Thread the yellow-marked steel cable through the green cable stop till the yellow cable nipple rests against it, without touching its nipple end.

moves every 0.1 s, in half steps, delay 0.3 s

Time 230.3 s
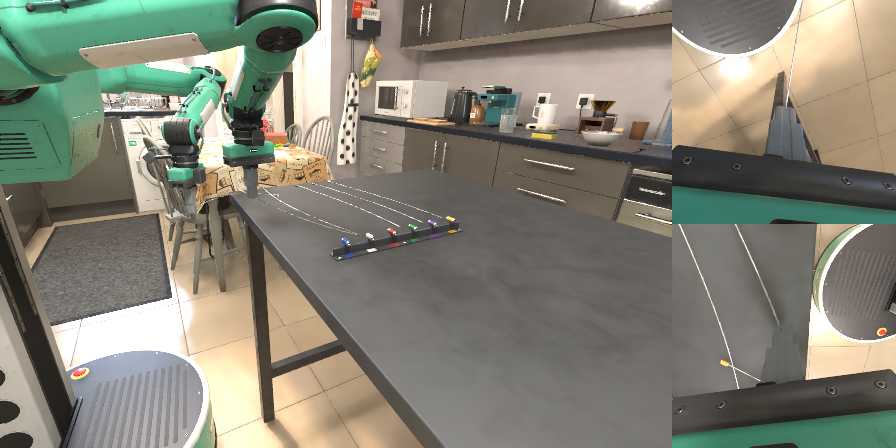C522 R453567451500600500421500438000e483478370 L405586475500600500508500600000e395501562

hold
hold
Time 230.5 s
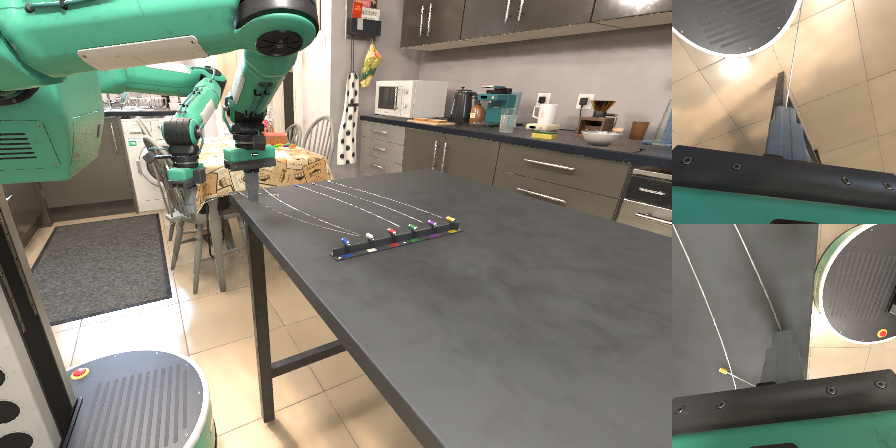C522 R453569450500600500421500438000e483479370 L405586475500600500508500600000e395501562

hold
hold
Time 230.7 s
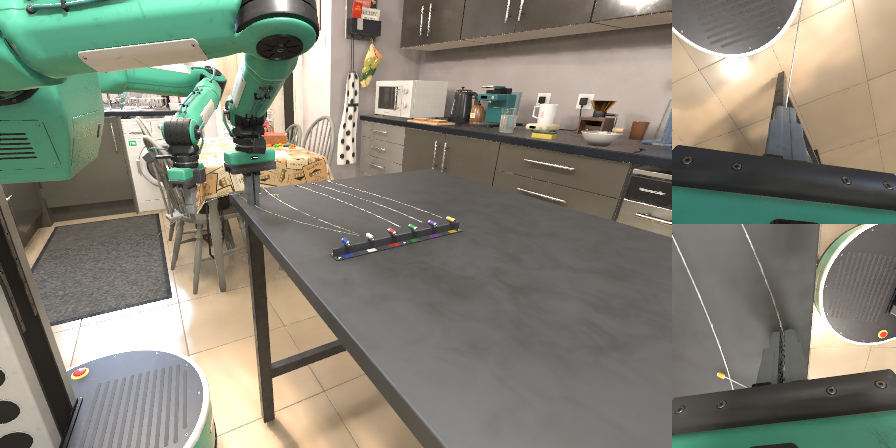C522 R453570450500600500421500438016e483480370 L405586475500600500508500600000e395501562

hold
R500500498500500500484
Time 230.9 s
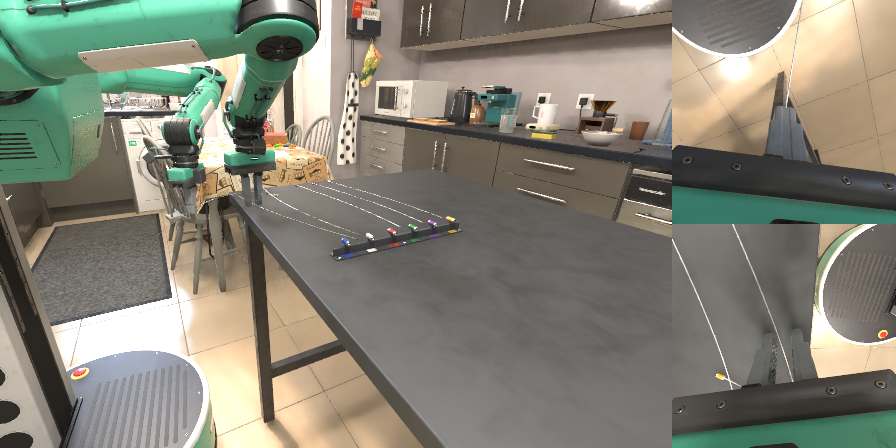C522 R453570450500600500421500438016e483480370 L405586475500600500508500600000e395501562

hold
R498500498
hold
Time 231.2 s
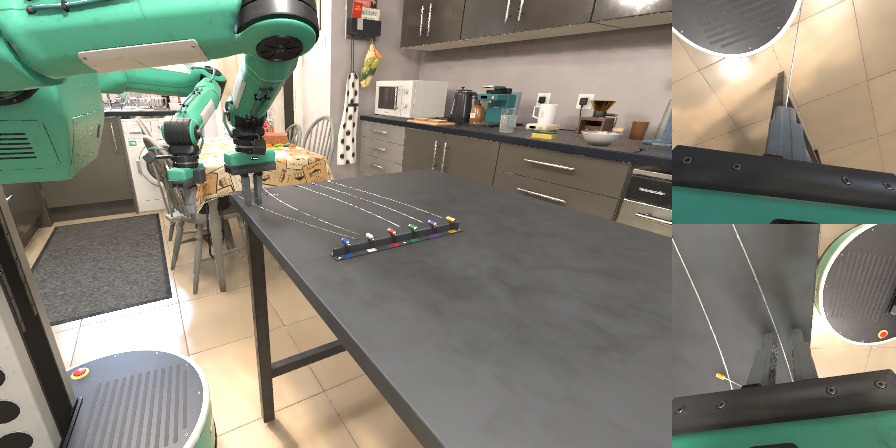C522 R453570450500600500421500438000e483480370 L405586475500600500508500600000e395501562

R498498500500502500500
R496494501500506500500
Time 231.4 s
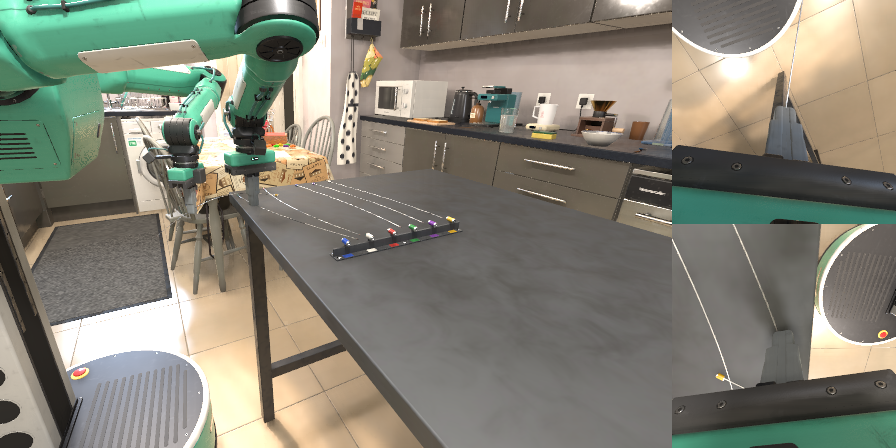C522 R453570450500600500421500438000e483480370 L405586475500600500508500600000e395501562

R494492499500508500500
R490494500500512500500
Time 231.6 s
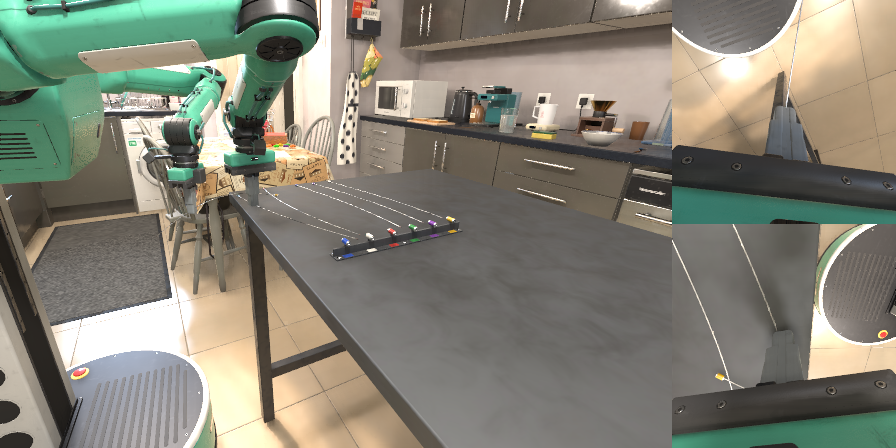C522 R453570451500600500421500439000e483480370 L405586475500600500508500600000e395501562

R490498502500512500500
R492502501
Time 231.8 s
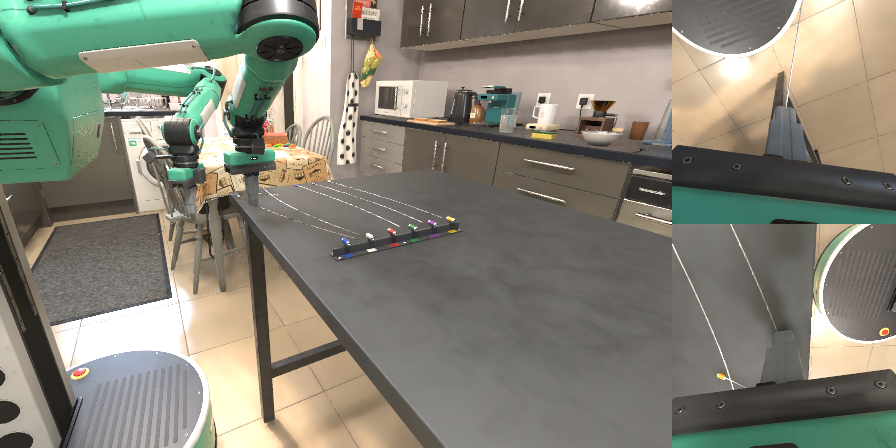C522 R453569451500600500419500441000e483480370 L405586475500600500508500600000e395501562

R494504499500500500516
hold
